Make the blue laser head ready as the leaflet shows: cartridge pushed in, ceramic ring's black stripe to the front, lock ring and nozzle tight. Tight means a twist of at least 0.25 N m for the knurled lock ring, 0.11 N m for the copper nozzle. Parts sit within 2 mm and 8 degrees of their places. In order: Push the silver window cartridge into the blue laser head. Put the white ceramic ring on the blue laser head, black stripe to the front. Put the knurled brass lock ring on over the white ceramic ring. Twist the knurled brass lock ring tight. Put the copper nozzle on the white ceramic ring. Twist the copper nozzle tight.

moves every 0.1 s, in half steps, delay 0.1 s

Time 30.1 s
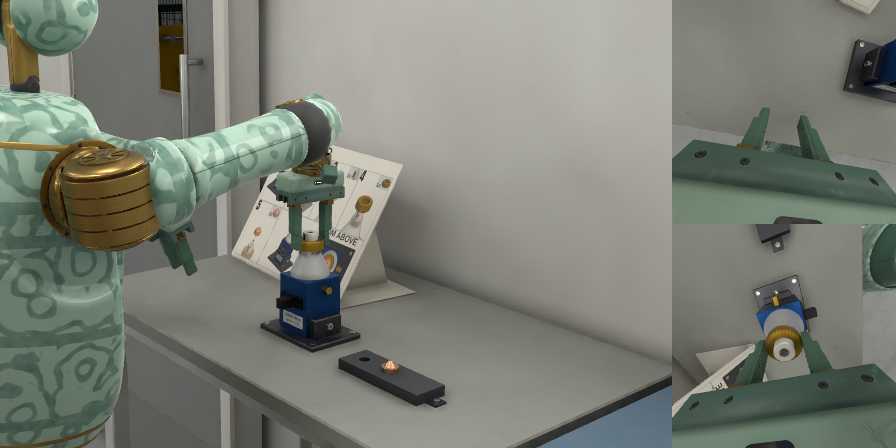C515 R490616655500600500408500460047e486555583 L432632673529593524564500423040e354571696

R498498496500610500500
R498498496500610500500e504510498
R498498496500608500500
R496498497500608500500
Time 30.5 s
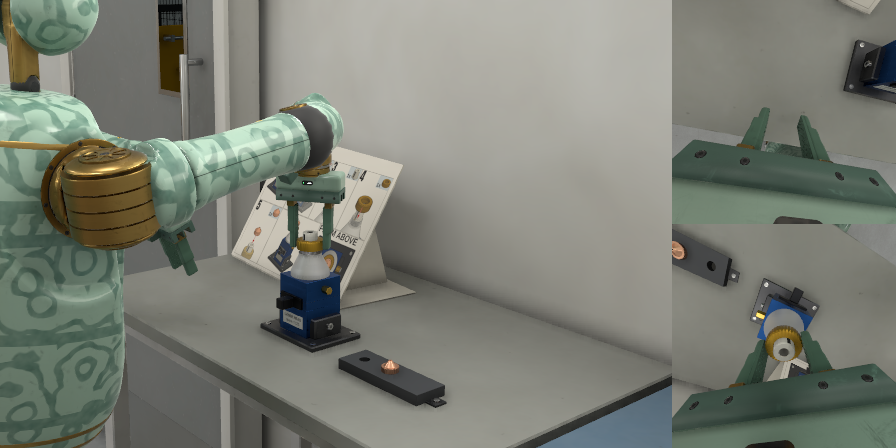C515 R490616655500600500409500541047e487557583 L432632673529593524564500423040e354571696

R496496497500610500500
R496496497500610500500
R496496497500610500500
R496496497500608500500
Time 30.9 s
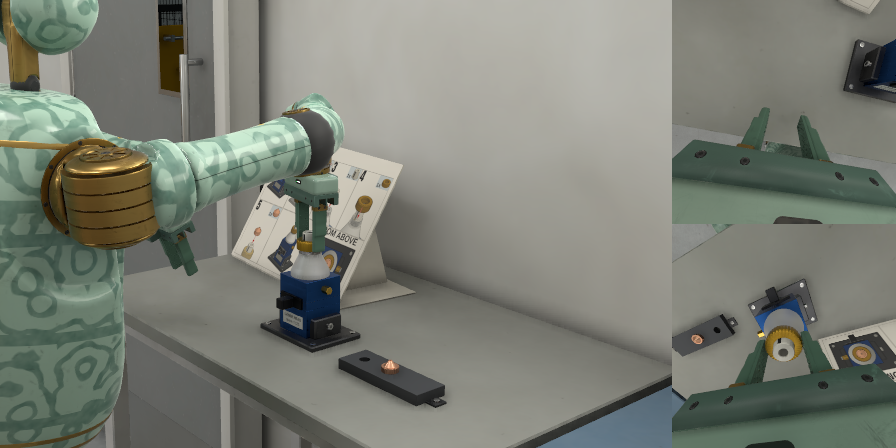C515 R490616655500600500470500595047e487558583 L432632673529593524564500423040e354571696

R497496499500608500500
R497496499500608500500
R497496499500610500500
R497496499501610502500e503516501
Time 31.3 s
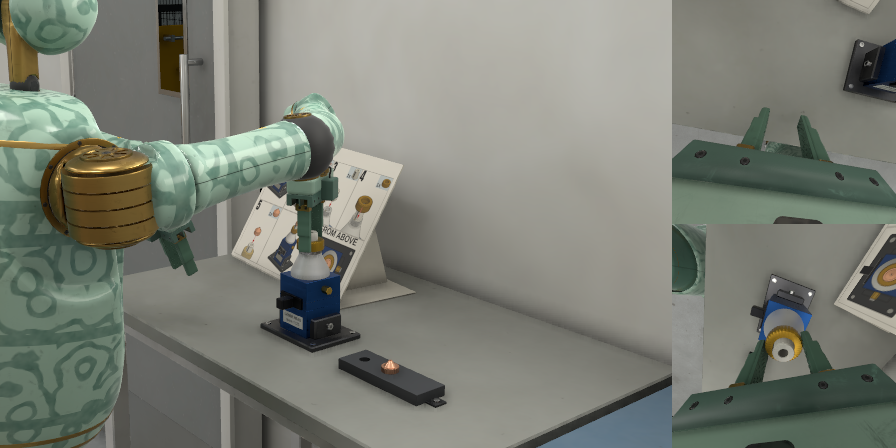C515 R490617655500600500551500586047e488560583 L432632673529593524564500423040e354571696

R497496499501608502500
R498496501500608500500
R498496501500608500500
R498496501501602502500
